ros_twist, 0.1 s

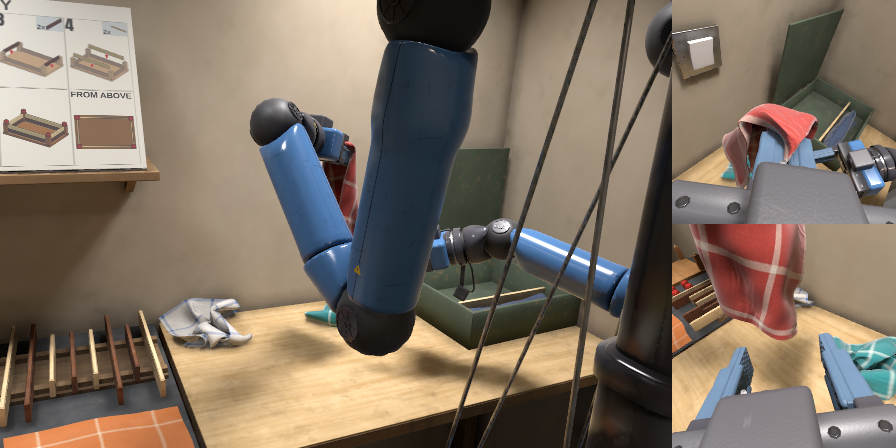R 452 7 203, 63 71 -30, 75 -66 0, 64. L 485 99 399, 55 -78 -31, -82 -58 0, 7. Base. Camera -424 577 549, 85 -45 -26, -45 -89 5

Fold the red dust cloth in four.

right_twist: {linear: {x: 0.055, y: 0.056, z: -0.028}, angular: {x: 0.00, y: 0.00, z: 0.00}}
right_gripper: {position: 0.064}
left_twist: {linear: {x: 0.000, y: 0.000, z: 0.000}, angular: {x: 0.00, y: 0.00, z: 0.00}}
left_gripper: {position: 0.008}
cmd_vel: {linear: {x: 0.000, y: 0.000}, angular: {z: 0.00}}
